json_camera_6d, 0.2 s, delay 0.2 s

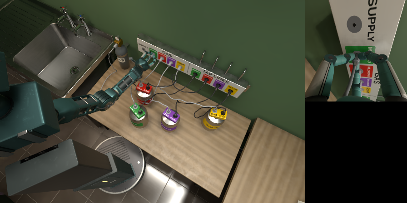R -6 -316 1239, 57 -67 47, 53 -14 -84, 11, tips 0 -13 149, 12 7 148, -13 7 149. Base. Camera 1293, -2 -41 -91
{"arm": {"position": [-0.006, -0.316, 1.239], "rotation": [-0.630, -0.727, -0.273, 0.528, -0.143, -0.837], "gripper": 0.011, "thumb": [0.000, -0.013, 0.149], "index": [0.012, 0.007, 0.148], "middle": [-0.013, 0.007, 0.149]}, "base": [0.000, 0.000, 0.000]}

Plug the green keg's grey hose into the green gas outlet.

{"arm": {"position": [-0.008, -0.318, 1.239], "rotation": [-0.629, -0.729, -0.270, 0.527, -0.144, -0.838], "gripper": 0.042, "thumb": [0.000, 0.022, 0.120], "index": [-0.028, -0.017, 0.105], "middle": [0.030, -0.018, 0.101]}, "base": [0.000, 0.000, -0.001]}
